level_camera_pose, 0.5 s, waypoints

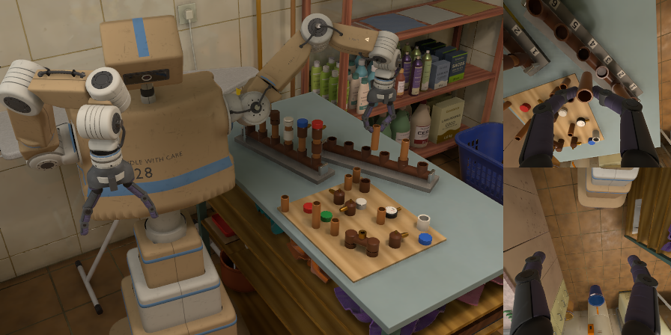R -305 710 932, 0 100 0, 94 0 35, 126, tips 0 -74 146, 0 74 147. L 375 855 1573, -4 100 -1, 98 4 20, 16, tips 0 14 144, 0 -19 145. Base. Camera 1826, -2 53 85, 100 4 0
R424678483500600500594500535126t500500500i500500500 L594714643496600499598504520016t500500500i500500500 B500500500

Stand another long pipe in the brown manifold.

L590718654495600499598505518002t500462473i500555454 B500500499
